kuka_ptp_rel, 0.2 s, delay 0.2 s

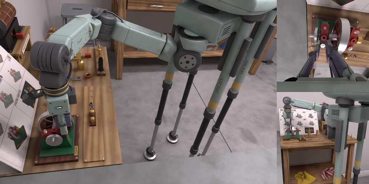R joints 48 106 -81 86 -74 100 67, 773 -28 116, 0 0 -100, -45 -89 0, 18. Torso joints 590. Base. Camera 955 425 666, -56 -51 -65, -73 68 9

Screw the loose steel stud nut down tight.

PTP_REL {A1 -0.13, A2 1.65, A3 -1.83, A4 -0.37, A5 1.66, A6 -1.64, A7 20.89}
GRIP(9.9)
